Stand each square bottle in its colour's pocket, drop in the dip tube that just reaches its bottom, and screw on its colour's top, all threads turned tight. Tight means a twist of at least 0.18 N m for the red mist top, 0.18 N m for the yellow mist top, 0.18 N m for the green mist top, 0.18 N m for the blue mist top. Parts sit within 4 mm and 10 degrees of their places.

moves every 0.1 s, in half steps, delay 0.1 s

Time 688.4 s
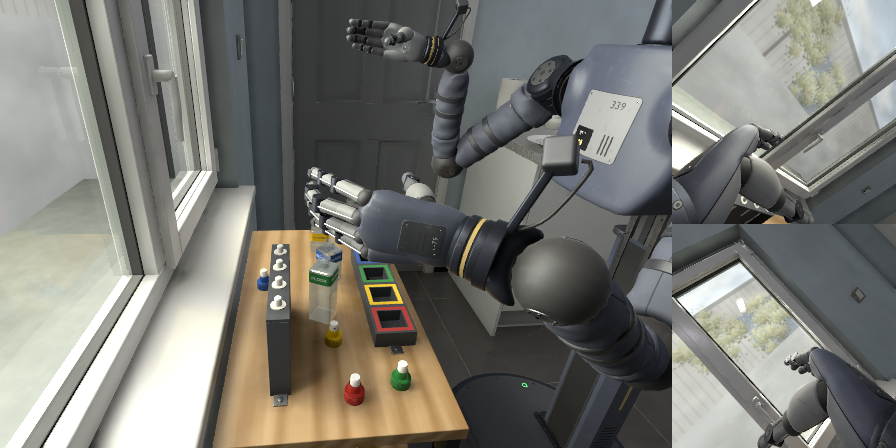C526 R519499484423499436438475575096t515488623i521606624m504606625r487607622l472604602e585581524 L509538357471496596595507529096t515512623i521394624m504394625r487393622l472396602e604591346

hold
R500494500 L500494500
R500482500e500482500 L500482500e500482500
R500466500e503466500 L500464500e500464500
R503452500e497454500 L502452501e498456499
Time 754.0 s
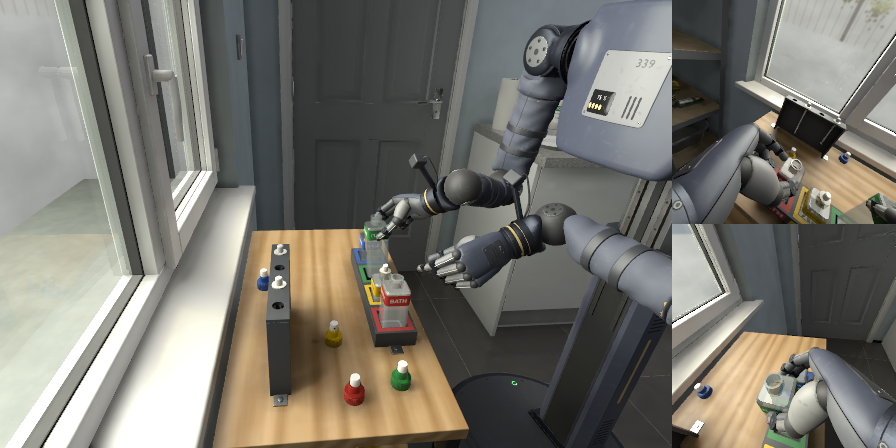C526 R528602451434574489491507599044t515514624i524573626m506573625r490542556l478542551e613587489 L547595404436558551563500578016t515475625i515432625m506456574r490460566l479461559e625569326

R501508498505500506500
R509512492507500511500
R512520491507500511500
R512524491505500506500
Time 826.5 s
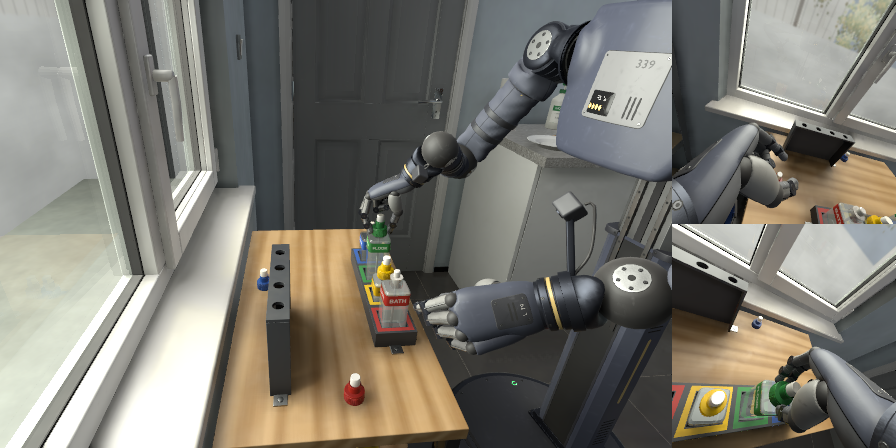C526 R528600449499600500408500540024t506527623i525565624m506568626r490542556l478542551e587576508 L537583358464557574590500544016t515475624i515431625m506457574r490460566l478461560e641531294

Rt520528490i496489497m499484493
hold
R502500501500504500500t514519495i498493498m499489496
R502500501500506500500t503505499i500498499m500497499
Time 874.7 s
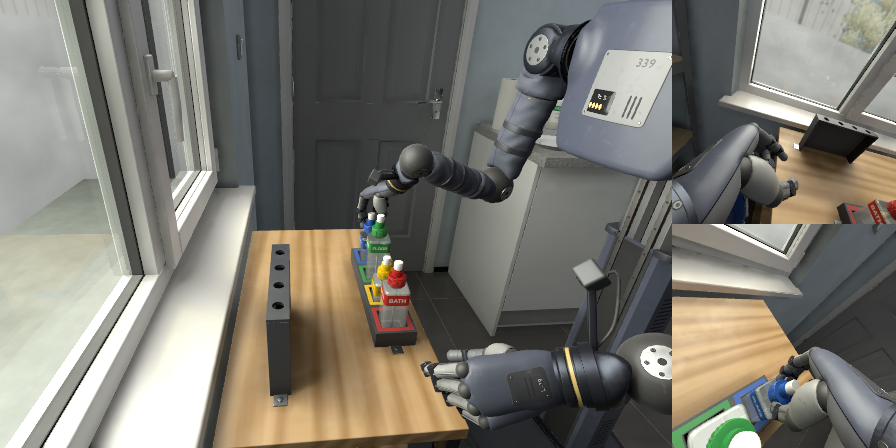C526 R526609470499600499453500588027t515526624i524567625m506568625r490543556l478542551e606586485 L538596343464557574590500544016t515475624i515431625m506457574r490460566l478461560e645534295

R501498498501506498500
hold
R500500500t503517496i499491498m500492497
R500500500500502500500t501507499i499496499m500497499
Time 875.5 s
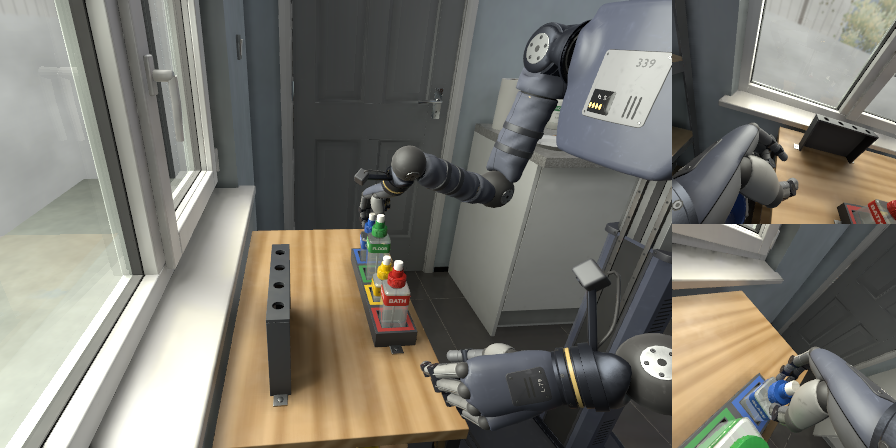C526 R526609470500600500460500592031t515524625i524569625m506570625r490543556l478542551e605586483 L538596343464557574590500544016t515475624i515431625m506457574r490460566l478461560e645534295

R500500500500492500500t500494500i500506500m500506500r500498504l501499503
R500500500500462500500m500504500r500499504e513502545
R500498500500424500500r500498507l501498505
R500498503500404500500l500499503
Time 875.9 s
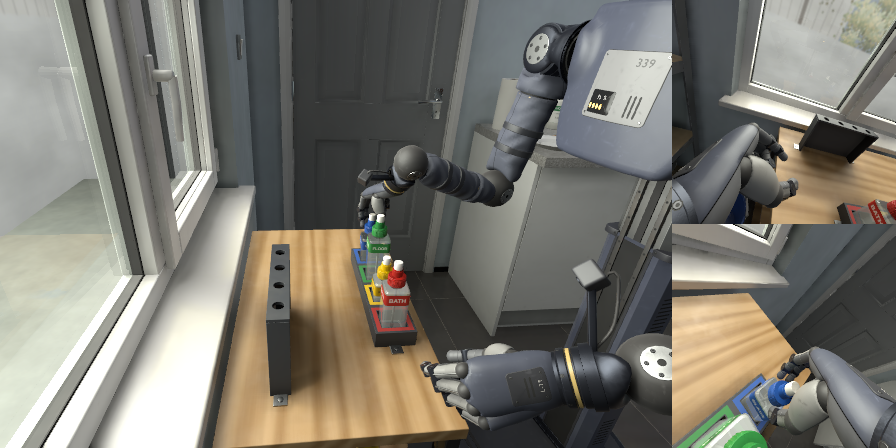C526 R526609470500600500442500581042t515518625i524575625m506576625r490542559l478541553e608586493 L538596343464557574590500544016t515475624i515431625m506457574r490460566l478461560e645534295

R502498501500400500500r500500503e525474621
R500498500498398499500r500500502l500500502
R500500497498398499500r500500502
R500500497497398500500r500500502
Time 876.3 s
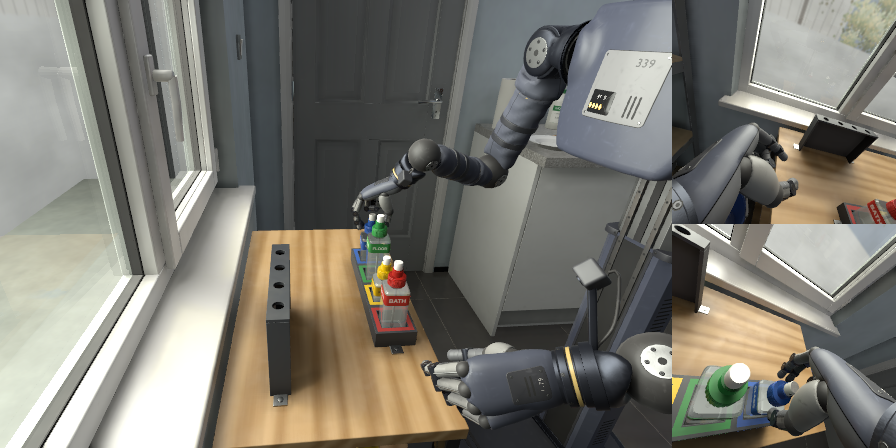C526 R526609470500600501402500519043t515518625i524576625m506576625r490541564l478540557e611578519 L538595343464557574590500544016t515475624i515431625m506457574r490460566l478461560e645534295

R500498500497400500500l501500502
R500498500497400500500r500500501
R500500500497400500500
R497498500497404500500l500499501
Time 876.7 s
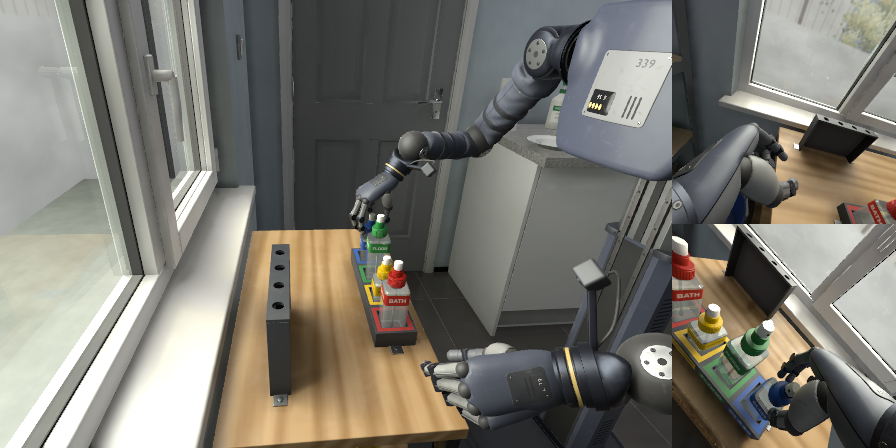C526 R527609469500600501417501445043t515518625i524576625m506576625r490541566l479540559e602560540 L538595343464557574590500544016t515475624i515431625m506457574r490460566l478461560e645534295

R497496500499410502500
R499498502499410502500e437452509
R499498502498408499500
R497498500498404499500
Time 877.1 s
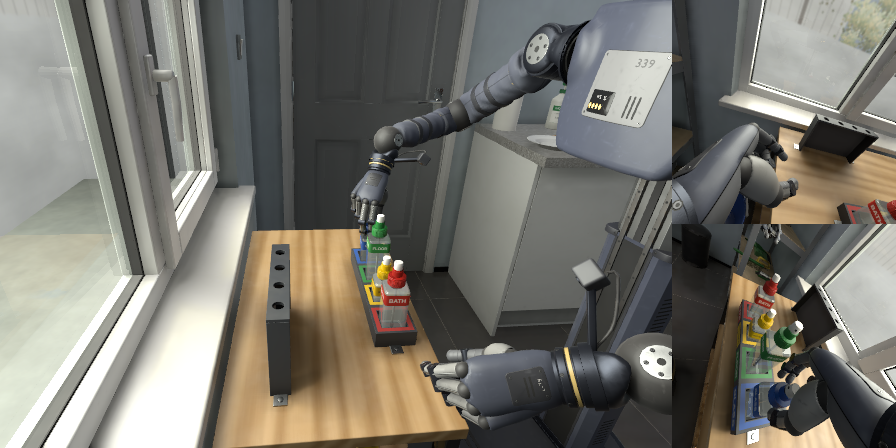C526 R527609470499600501472501404043t515518625i524576625m506576625r490541566l478539560e589550543 L538595343464557574590500544016t515475624i515431625m506457574r490460566l478461560e645534295

R500498497498400499500
R501498498500400500500
R500498500500400500500
R500498500501418498500
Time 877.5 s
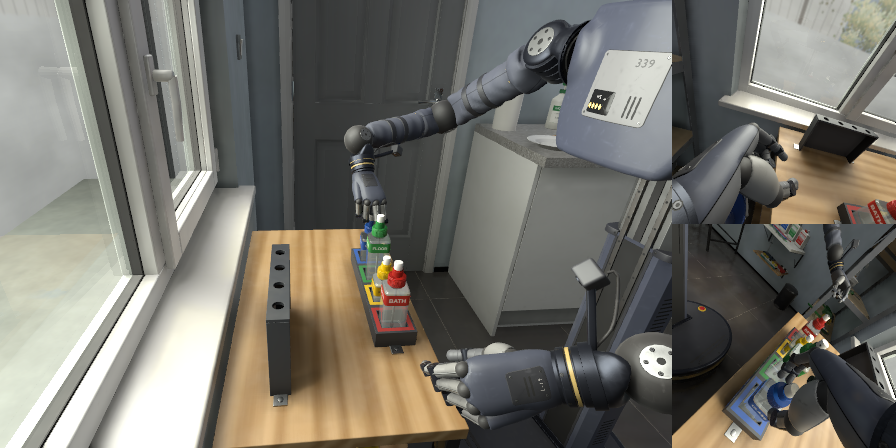C526 R527609470499600500545500411043t515518625i524576625m506576625r490541566l478539560e575552532 L538596343464557574590500544016t515475624i515431625m506457574r490460566l478461560e645534295

R498498499501458498500
hold
R502500501
hold
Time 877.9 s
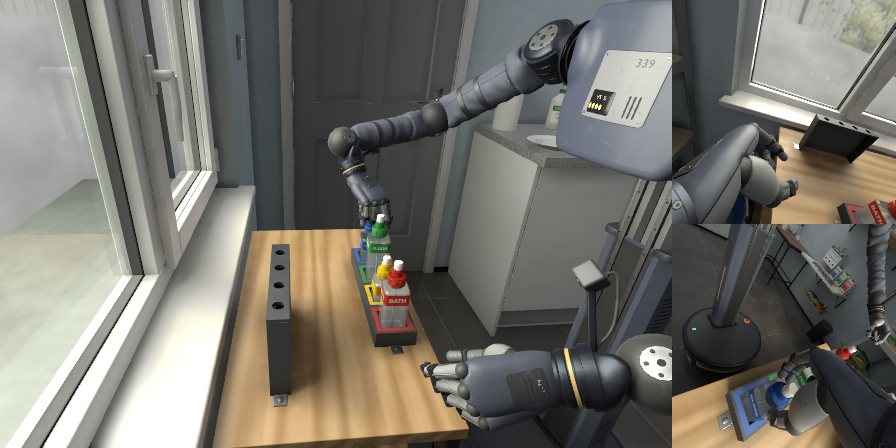C526 R527608469500600500568500427043t515518625i524576625m506576625r490541566l478539560e571552528 L538596343464557574590500544016t515475624i515431625m506457574r490460566l478461560e645534295

hold
R498500499t500504500i499496500m500497500
Rt500506500i499495500m500495500
R498500499i500495500
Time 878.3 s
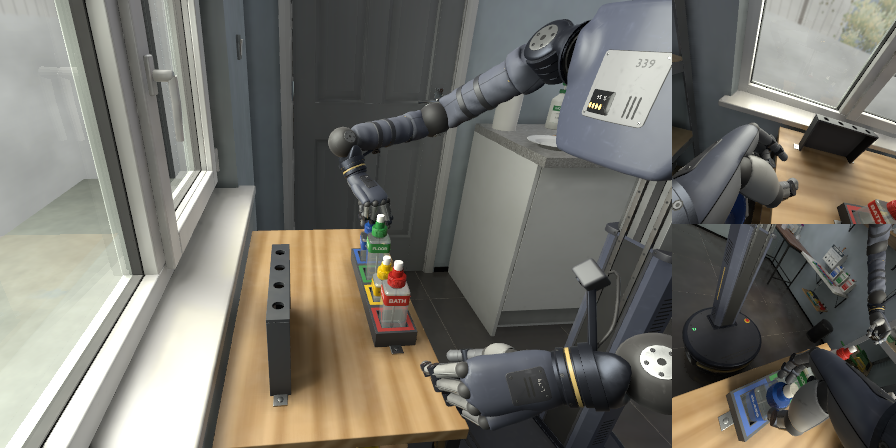C526 R527608469500600500568500427040t515519625i524574625m506574625r490541566l478539560e571552528 L538596343464557574590500544016t515475624i515431625m506457574r490460566l478461560e645534295

Rt500505500i500495500m500495500
Rt500505500i500495500m500495500
R500500500500506500500t500500499i500495500m500495500
R500502500500542500500t500499500i500500499m500495500
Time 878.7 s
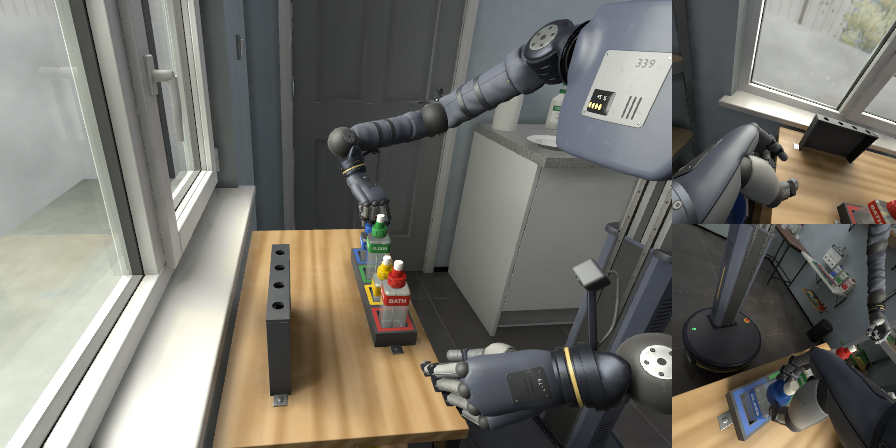C526 R526608469500600500567500426030t515523625i524569626m506568625r490541566l478539560e571552528 L538595343464557574590500544016t515475624i515431625m506457574r490460566l478461560e645534295

R500502500500580500500t500507499i500497500m500499500
R500502503499598502500t502516497i499495499m500498499r500500498l501501498
R500500503499602502500t503522495i499491498m500494497r500500497
R500500500500600500500t504522494i498489497m499491496r500500497l501500497
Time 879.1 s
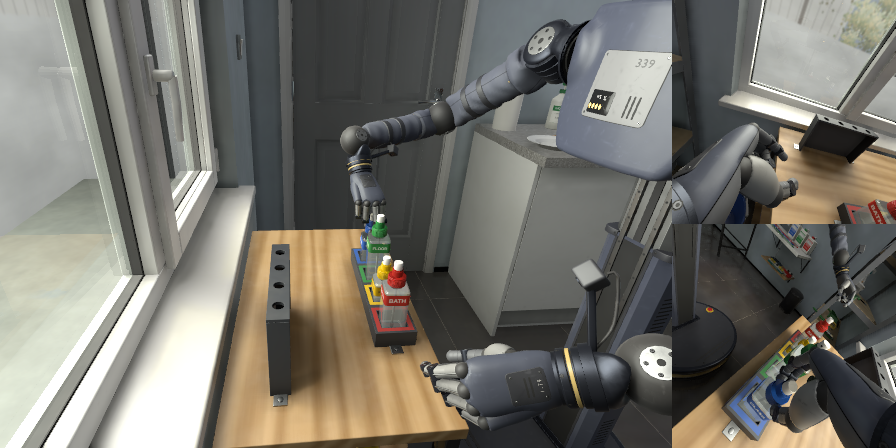C526 R526609470500600501514501401027t513525624i524569626m506566625r490541565l479539559e584551539 L538595343464557574590500544016t515475624i515431625m506457574r490460566l478461560e645534295

R500502497499598502500i498487496m499491496r500500497l501500497e558490540
R501500496499596502500r500500497e572534508
R501500498499598502500t505521494m500492497r500500497l500500498e584574477
R499502502499602502500r500500497l500500498
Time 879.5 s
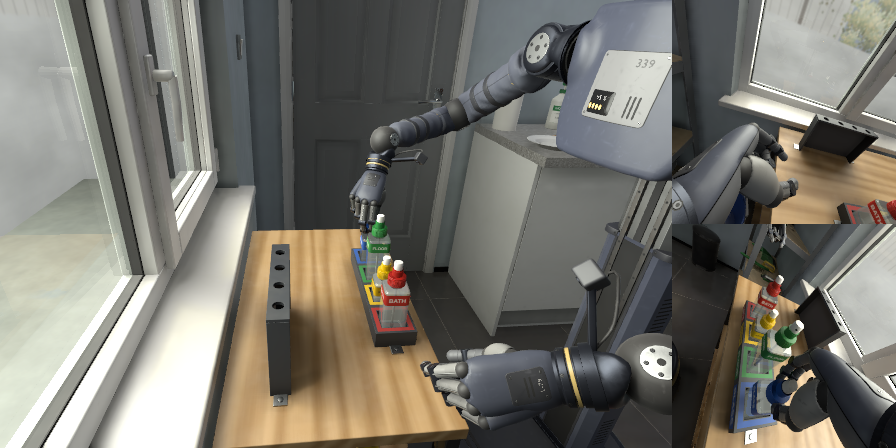C526 R526609469500600500444501417026t513526624i524568626m506565624r490540561l479540555e599558542 L538595343464557574590500544016t515475624i515431625m506457574r490460566l478461560e645534295

R499502502499604502500e569586432
R497502500502602501500r500501497l500501498
R499502502502602501500
R499500502502604501500
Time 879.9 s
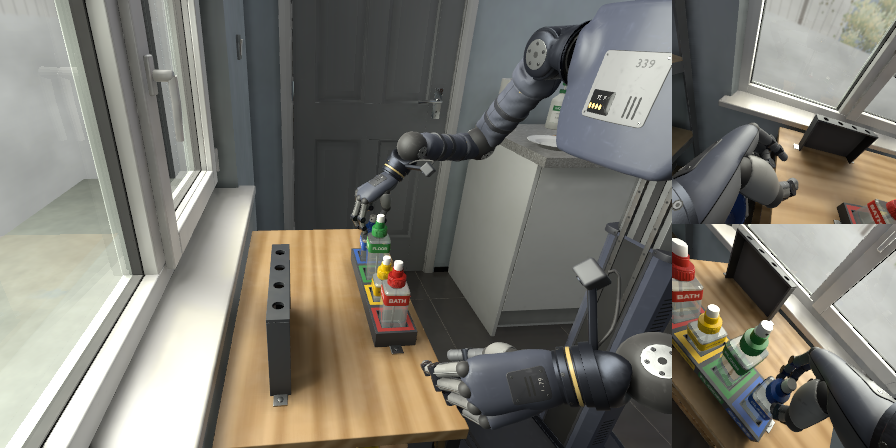C526 R526609470500600500402500479026t514526624i524568626m506565624r490541558l479540553e611576524 L538595343464557574590500544016t515475624i515431625m506457574r490460566l478461560e645534295

R500500500500604500500m500493498r500501499l500501499
R500502500501602498500
R500502500503602500500e472526389
R500500500503602500500r499501499l500501499e455510409
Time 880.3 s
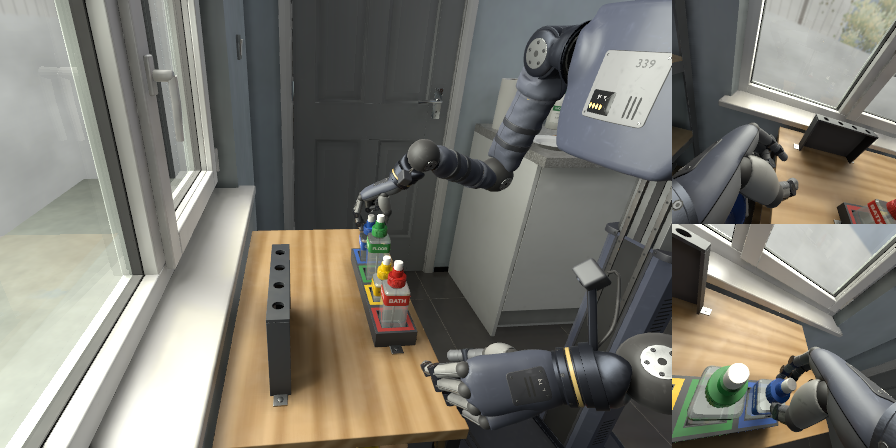C526 R526609470500600499416501554026t515526624i524568626m506565625r490542557l478541552e611586497 L538595343464557574590500544016t515475624i515431625m506457574r490460566l478461560e645534295

R500500500501596498500
R498500499501562498500
R500500497503524500500
hold
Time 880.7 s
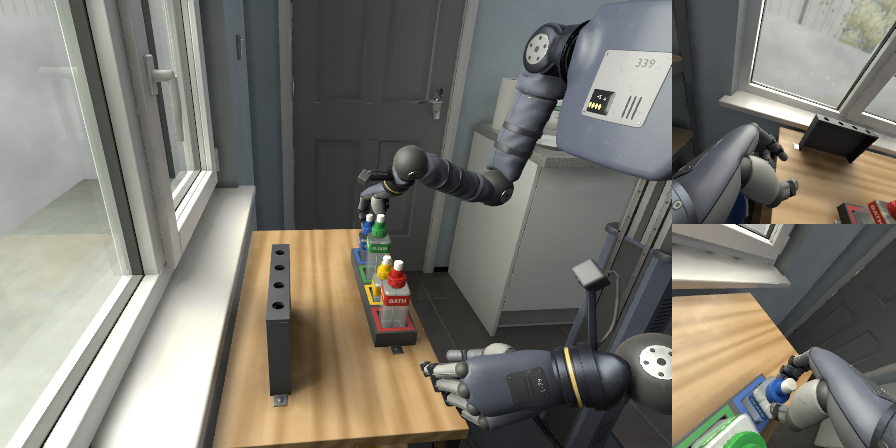C526 R526609470500600500457500590026t515526624i524568626m506565625r489543556l478542551e605586484 L538596343464557574590500544016t515475624i515431625m506457574r490460566l478461560e645534295

hold
R502500501500504500500t503517496i498489498m500494498
R500500500500506500500t501506499i499496499m500498499
Rt500499500i500501500m500501500
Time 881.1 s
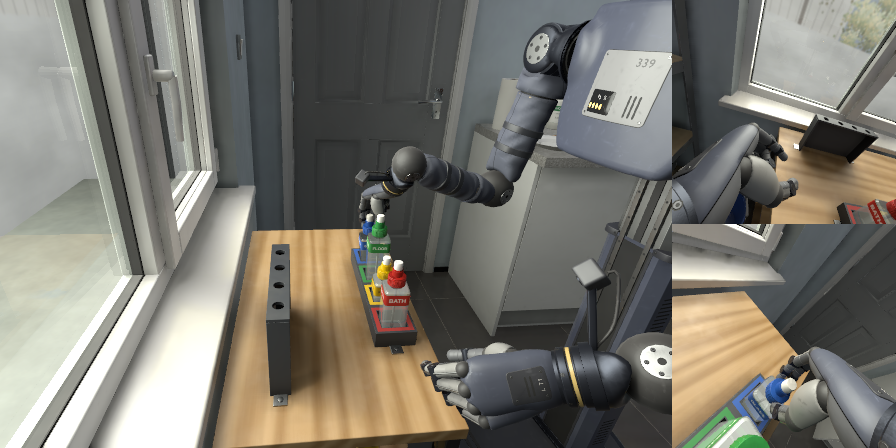C526 R526609470500600500460500591026t515526624i524569626m506565625r489543556l478542551e604586483 L538595343464557574590500544016t515475624i515431625m506457574r490460566l478461560e645534295

Rt500498500i500502500m500502500
R500500500500498500500t500497500i500503500m500503500
R500500500500488500500t500497500i500504500m500504500
R499500502500454500500t500494500i500506500m500509500r500498503l500500502e517500556
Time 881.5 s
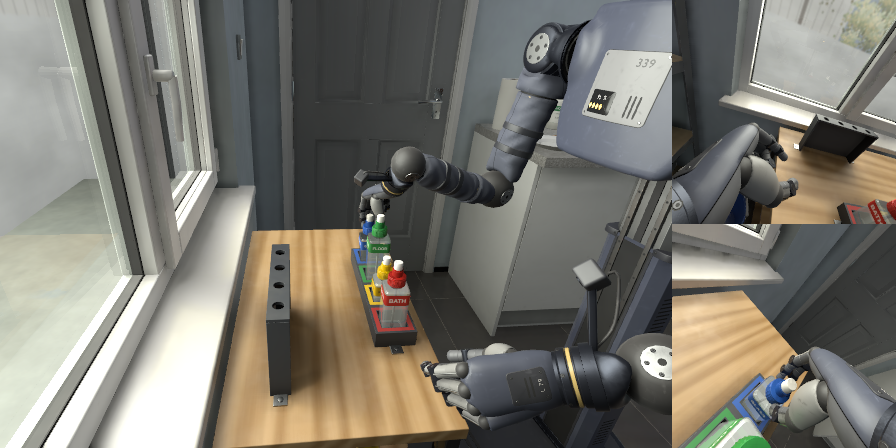C526 R526609470500600500459500591033t514522625i524572626m506568625r489543556l478542551e605586484 L538596343464557574590500544016t515475624i515431625m506457574r490460566l478461560e645534295

R499500502500418500500i500504500r500498506l501498505
R502498501498402499500t501497500r501498506l501497506
R502498501498398499500r500500502l500499503e524474622
R500500500499398502500r500500502l500500502
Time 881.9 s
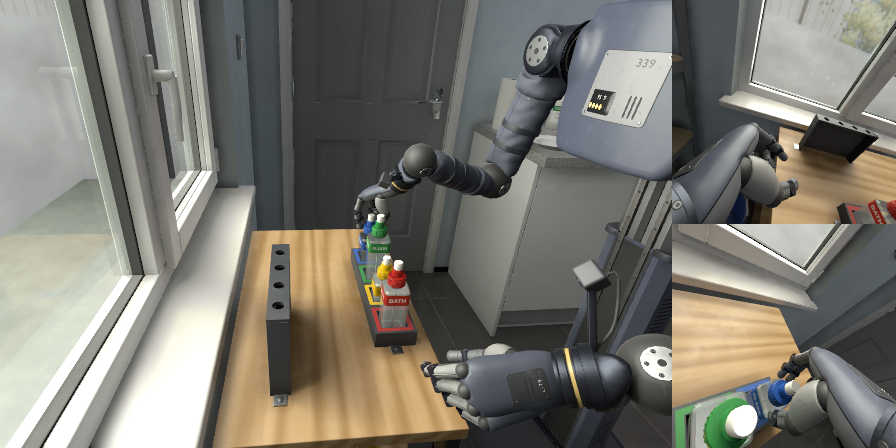C526 R526609470500600500414500551044t515517625i524577626m506576625r490540562l478540556e610583507 L538595343464557574590500544016t515475624i515431625m506457574r490460566l478461560e645534295

R500500497499400502500r500500502l500500502
R500498497498400499500e482428623
R500498500498398499500r500500502
R500498500497398500500r500500502l501500501
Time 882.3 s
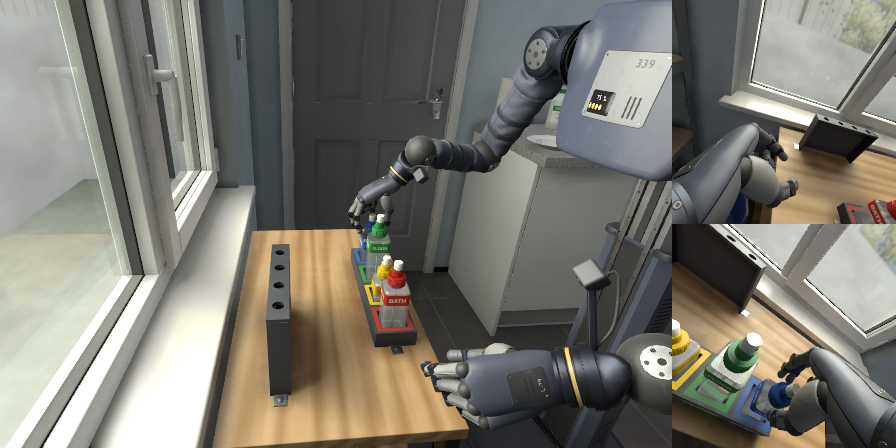C526 R526609469500600501403501477044t515517625i524577626m506576625r490540564l478540558e607569533 L538595343464557574590500544016t515475624i515431625m506457574r490460566l478461560e645534295

R500498500497400500500r500500502
R500498500497406500500
R497498500497410500500l500499501
R497498500500412500500
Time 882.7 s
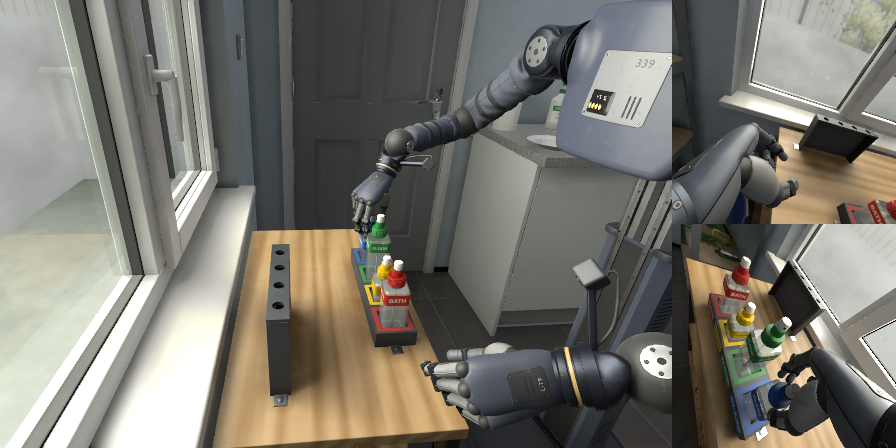C526 R527609469500600501444501417044t515517625i524577626m506576625r490540566l479540559e594552544 L538595343464557574590500544016t515475624i515431625m506457574r490460566l478461560e645534295

R499498502500410500500
R500498500498406499500
R500498500498402499500
R498498499498400499500
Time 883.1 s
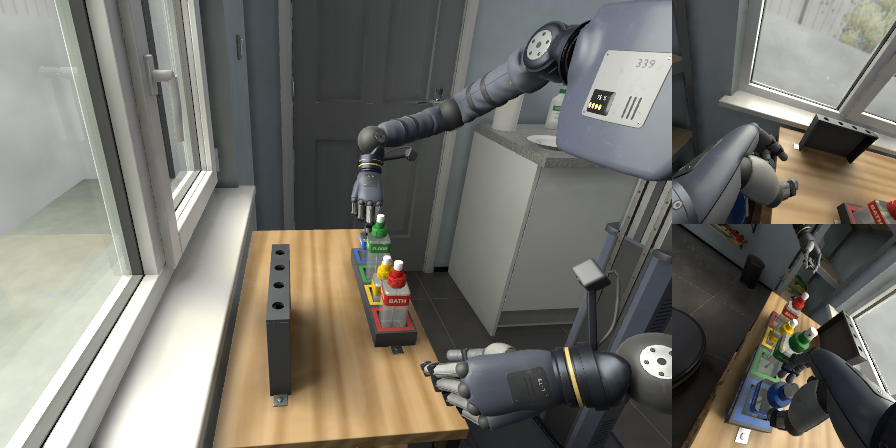C526 R527609470500600501510501401044t515517625i524577626m506576625r490540566l479539560e582552537 L538595343464557574590500544016t515475624i515431625m506457574r490460566l478461560e645534295

R498500499500400500500
R500498500500422500500
R500498500500462500500
hold
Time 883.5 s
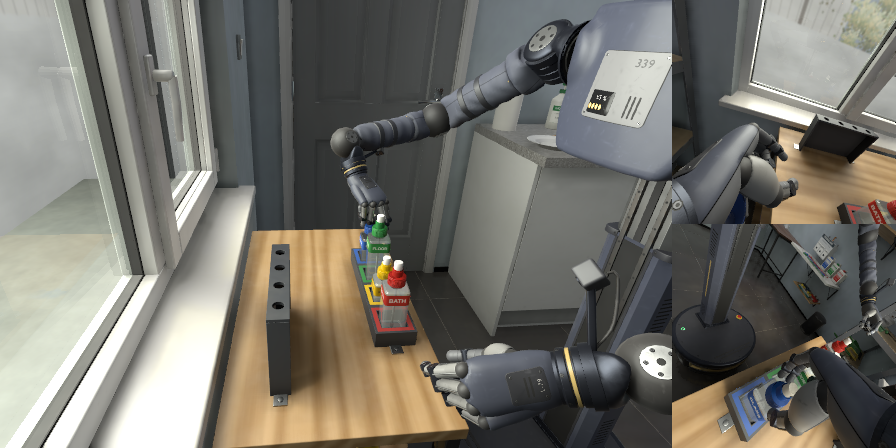C526 R526609469500600499567500426044t515517625i524577626m506576625r490540566l479539560e572553528 L538596343464557574590500544016t515475624i515431625m506457574r490460566l478461560e645534295

hold
hold
Rt500506500i500494500m500496501
hold
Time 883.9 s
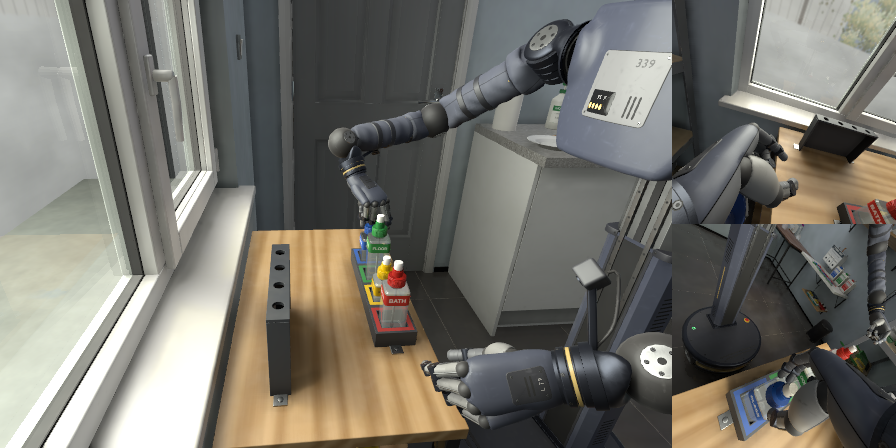C526 R526609469499600500568500427044t515517625i524576626m506576625r490540566l479539560e571553528 L538595343464557574590500544016t515475624i515431625m506457574r490460566l478461560e645534295

Rt500505500i500493500m500495500
Rt500505500i500493500m500494500
Rt500505500i500493500m500494500
Rt500500499i500498500m500494500
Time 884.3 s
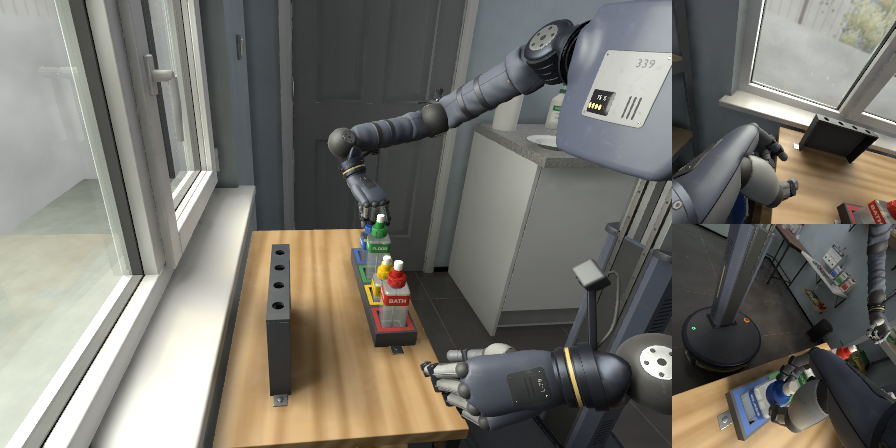C526 R526609469499600500568500427031t515523625i524568626m506569626r490540566l479539560e571553528 L538595343464557574590500544016t515475624i515431625m506457574r490460566l478461560e645534295

Ri499499499m500494500
Rm500497500
Rt501514498i499491498m500496498r500500499l500500499
Rt501523495i499487497m500494496r500500497l501500497
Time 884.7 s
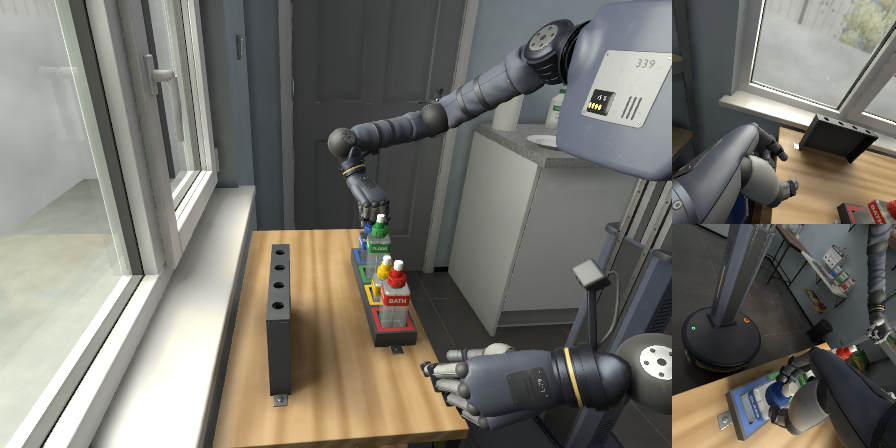C526 R526609469500600500568500427030t515521624i524567626m506564626r490540566l479539560e571553528 L538596343464557574590500544016t515475624i515431625m506457574r490460566l478461560e645534295

R500500500500522500500t501521495i499489497
R500502500500564500500t502522494i498487496m500491496r500500497l501501497
R502502501500592500500r500500497
R500502503500598500500t504524493i498486496m499490496r500500497l501500498
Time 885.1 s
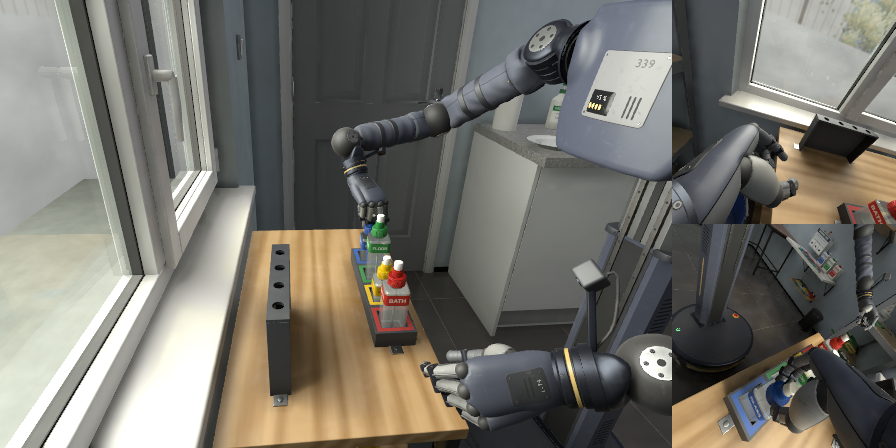C526 R526609469500600500542500409027t513524624i524566626m506565625r490540562l479539556e579553535 L538596343464557574590500544016t515475624i515431625m506457574r490460566l478461560e645534295

R500502500500598500500t505527492i498485496m499489496r500500497l500500498
R500502500500598500500t506530490i497484495m499487495r500500497l500500498
R500502500499594502500i497484495l500500498e557498532
R500502500499590502500r500501498l500501498
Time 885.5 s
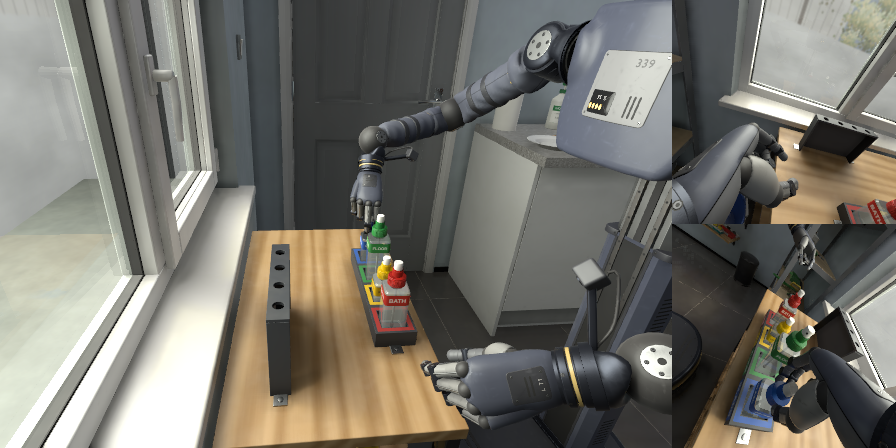C526 R526609470500600501469501405026t513524624i524566626m505564625r490540559l479540554e592551544 L538596343464557574590500544016t515475624i515431625m506457574r490460566l478461560e645534295

R501502498499590502500e552536495
R501502498500594500500
R500502500500598500500t507530490r499501499l500501499e560586440
R498502499502600501500
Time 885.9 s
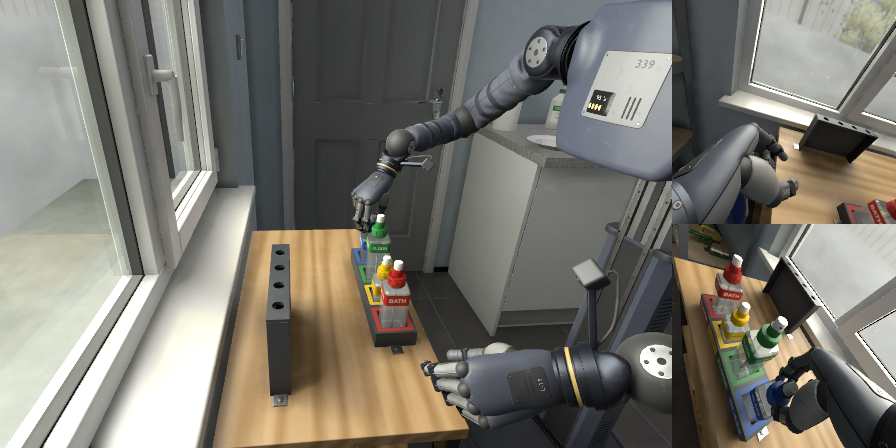C526 R526609470501600500415500447026t513524624i524566626m505564625r490541557l479541552e604563539 L538595343464557574590500544016t515475624i515431625m506457574r490460566l478461560e645534295

R500502500502602501500
R500502500502602501500r500502499
R500502500503598500500
R500502500501580498500e494544404
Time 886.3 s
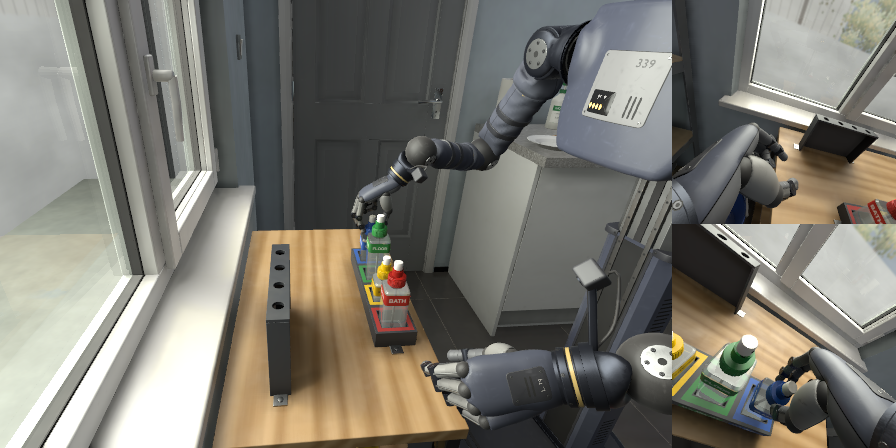C526 R526609470499600499402500519026t514524624i524566626m505564625r490542556l478541551e610580515 L538595343464557574590500544016t515475624i515431625m506457574r490460566l478461560e645534295

R500502500501560498500
R500502500503552500500
R501502498501552498500
R501502498501552498500
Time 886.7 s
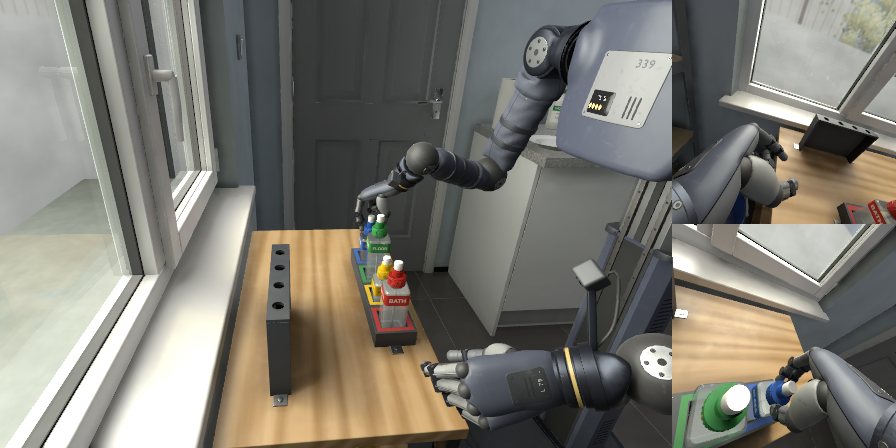C526 R526609470499600499421500562026t514524624i524566626m505564625r490543556l478541551e608585500 L538595343464557574590500544016t515475624i515431625m506457574r490460566l478461560e645534295

R501502498501552498500
R501500498501552498500
R501500498501548498500
R501500498500528500500
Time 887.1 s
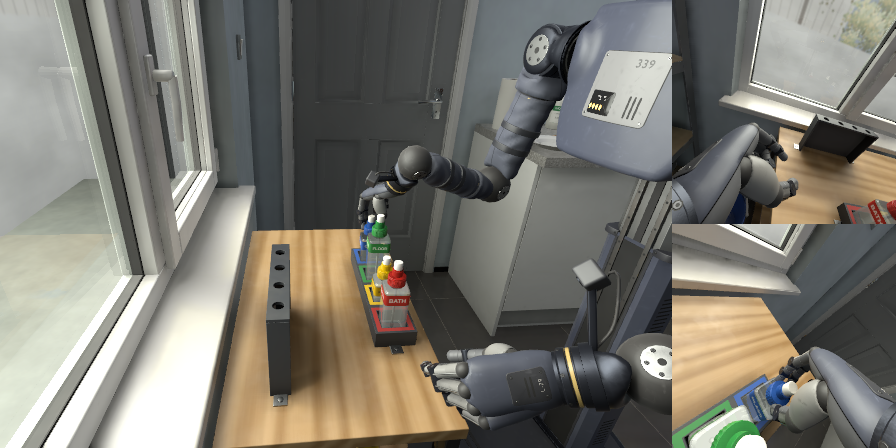C526 R526609470500600500451500587026t513524624i524566626m505565625r490543556l478541551e604586487 L538596343464557574590500544016t515475624i515431625m506457574r490460566l478461560e645534295

hold
hold
R501500498501504498500t508521494i498489496m500490496
R498500499501506498500t502506499i499497499m500497499
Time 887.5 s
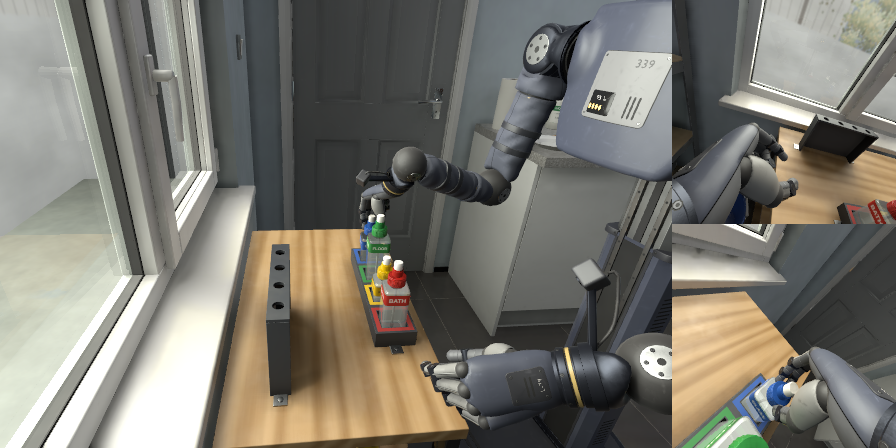C526 R526610470499600500458500591026t511525624i524565626m505565625r490543556l478541551e604586486 L538595343464557574590500544016t515475624i515431625m506457574r490460566l478461560e645534295

R498500499500506500500t500499500i500501500m500501500
Rt501498500i500502500m500502500e498498503
R500500500500498500500t501497500i500503500m500503500
R500500500500490500500t501496500i500505500m500504500
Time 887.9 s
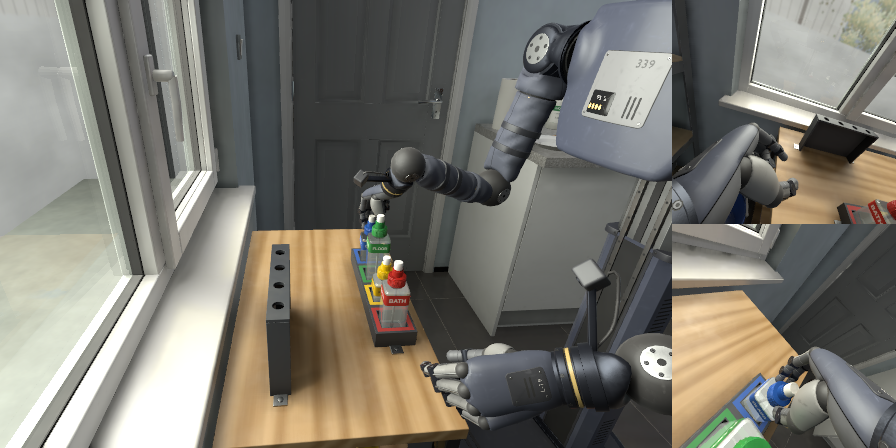C526 R526610470500600500460499592031t510522624i524568626m506568626r490543556l478541551e603586486 L538595343464557574590500544016t515475624i515431625m506457574r490460566l478461560e645534295

R500500500498466499500t503493500i500509500m500508500r500500503l500499504
R500500500500444500500t504496500r500499504l500499503
R502498501500460500500i499504500r500498507l501498506
R502498501500486500500m501501500r500499504
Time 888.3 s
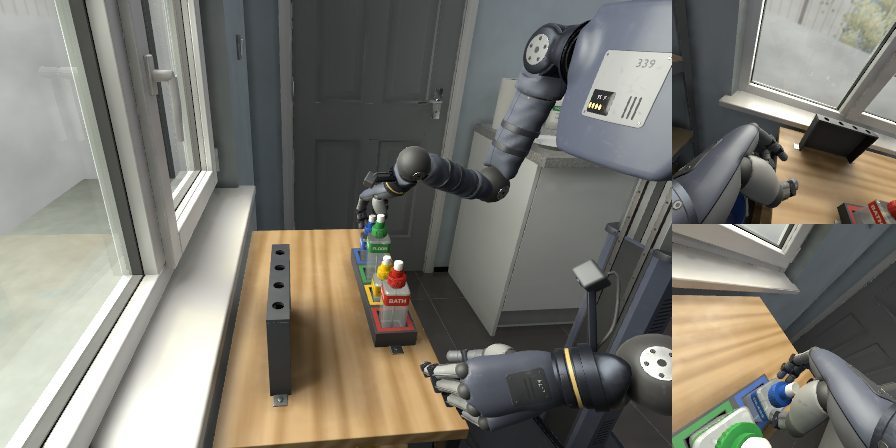C526 R526610470500600501436499577045t513516624i524576626m506576626r490542560l478540554e606586494 L538596343464557574590500544016t515475624i515431625m506457574r490460566l478461560e645534295

Rr500500503l501499504
Rt501501501r500500502l500500502
Rt501505501i500495500m500495500r500499503
Rt501505500i500494500
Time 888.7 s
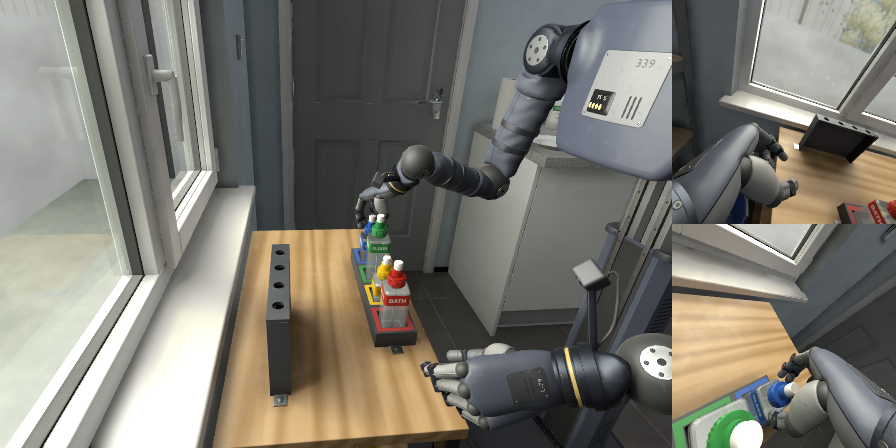C526 R526609470500600500434500575044t514517625i524576626m507576626r490541564l479539559e606586495 L538596343464557574590500544016t515475624i515431625m506457574r490460566l478461560e645534295

Rt500506500i500494500m500494500
Rt500505500i500494500m500494500
Rt500504500i500494500m500494500
Rt500500499i500494500m500499500
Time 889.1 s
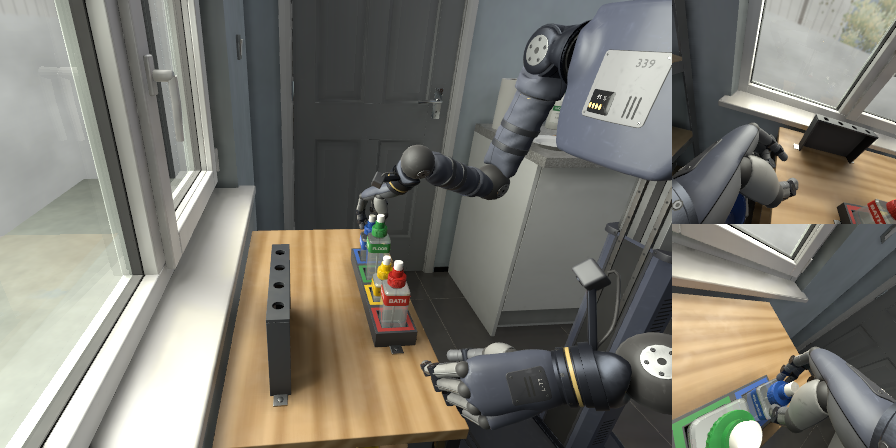C526 R526609470500600500435500576030t515523625i524568626m506569626r490540566l478539559e607586495 L538595343464557574590500544016t515475624i515431625m506457574r490460566l478461560e645534295

Rt501506499i500497499m500497499
Rt502518496i499493498m500492497r500500498l501500498
Rt502524494i499491497m499490496r500500497
Rt502522494i499490497r500500497l501500497
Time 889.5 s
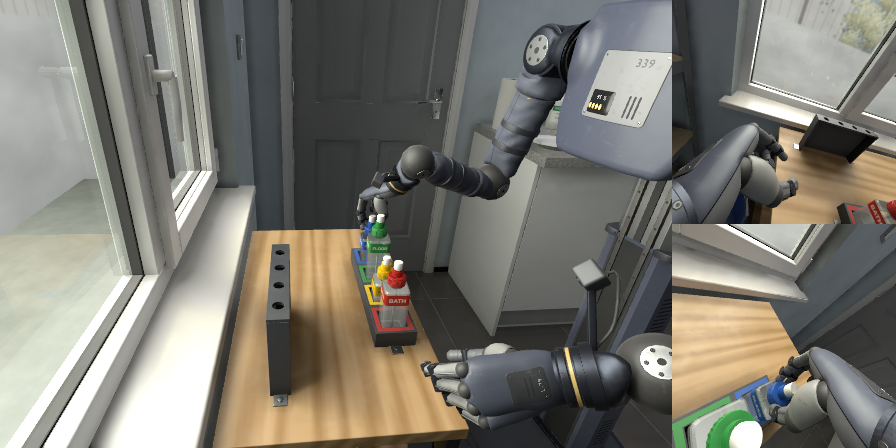C526 R526609470500600500435500576027t515524624i524566626m507567626r490540565l479539558e607586495 L538595343464557574590500544016t515475624i515431625m506457574r490460566l478461560e645534295

Ri498489497m500489496r500500497
R500500500500502500500m500489496r500500497l501500498
R500502500500506500500r500500497l500500498
R500502500500518500500
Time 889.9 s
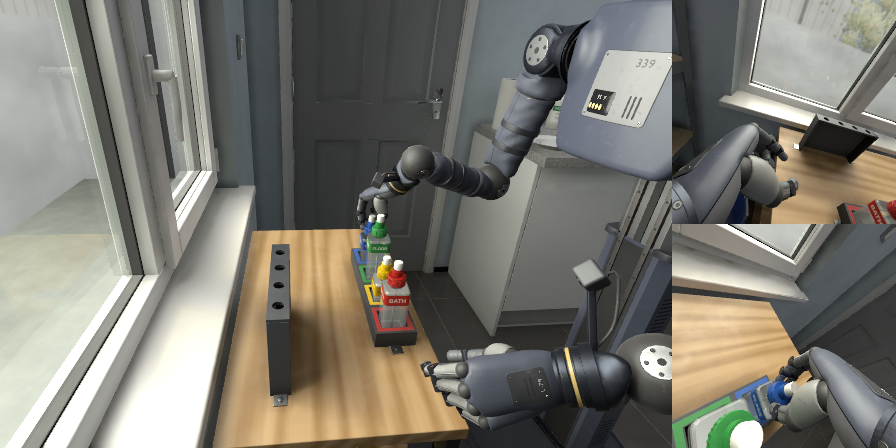C526 R526609470500600500435500576027t515525624i524566626m506567625r490540561l479539555e606586494 L538595343464557574590500544016t515475624i515431625m506457574r490460566l478461560e645534295

R500500500500528500500r500501497l500500498
R500500500500534500500t503522494l500501498e486502469
R502500501500532500500t505525492i498488496m500487495r500501498
R502500501500520500500t508528491i498487496m499485494r500501498l500501499
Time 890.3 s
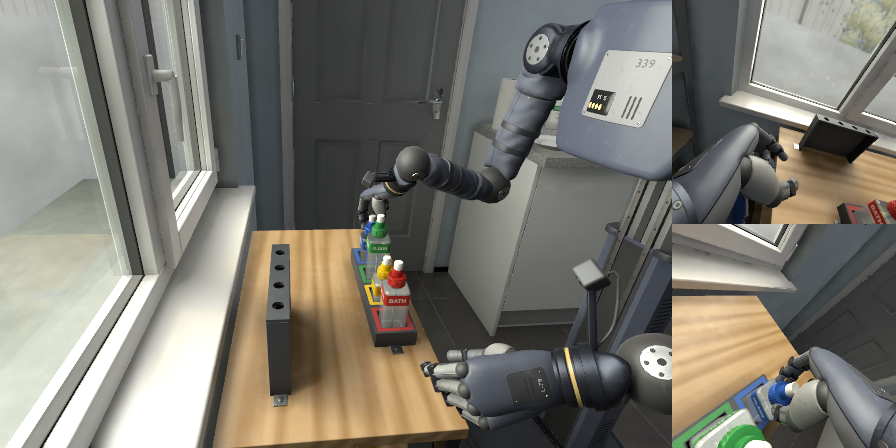C526 R526610470499600500453500588026t510525624i524565625m506568625r490541558l479540553e604586487 L538596343464557574590500544016t515475624i515431625m506457574r490460566l478461560e645534295

Rt510529491i498486496m499484494l500501499
Rr499501499l500501499
Rt512529490r499501499l500501499
Rt509522494i498490497m499488496
R502502501498502499500t503508499i499497499m499496499r501500500
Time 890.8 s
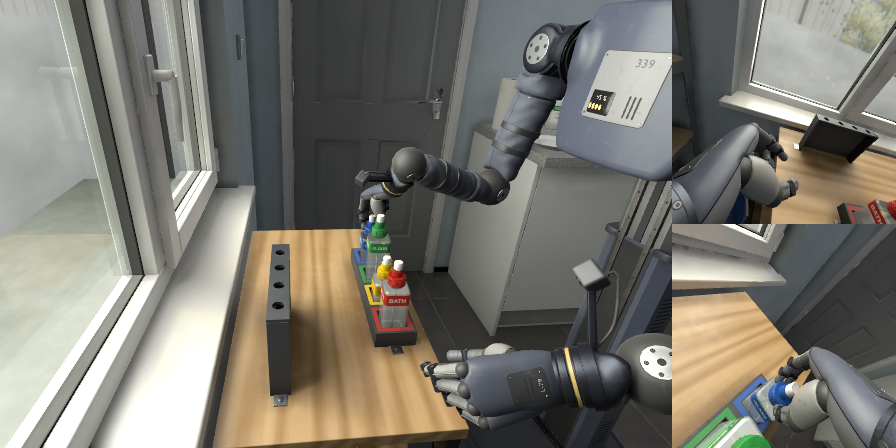C526 R526609470499600500457499590026t510525624i525565625m507568626r490542556l478542551e603586486 L538596343464557574590500544016t515475624i515431625m506457574r490460566l478461560e645534295

R502502501498504499500t500499500i500501500m500501500l500499501
Rt500498500i500502500m500502500
Rt500497500i500503500m500503500
Rt500496500i499504500m500504500
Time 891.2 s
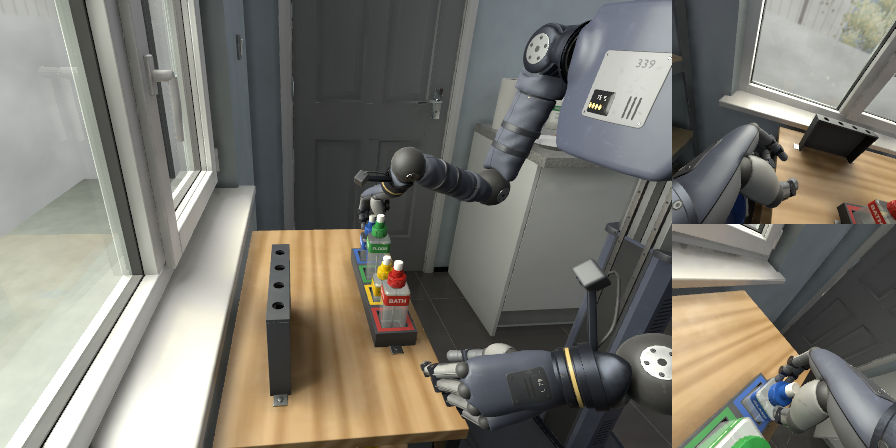C526 R526610470500600500459500591031t509523624i525567626m507570626r491542556l478541552e603586486 L538596343464557574590500544016t515475624i515431625m506457574r490460566l478461560e645534295

Rt503490500i500513500m500511500r499499504l501499503
Rt504487500i499516500m500513500
R500494500t504490500r500499507
R500468500t503495500r500499505l500500502
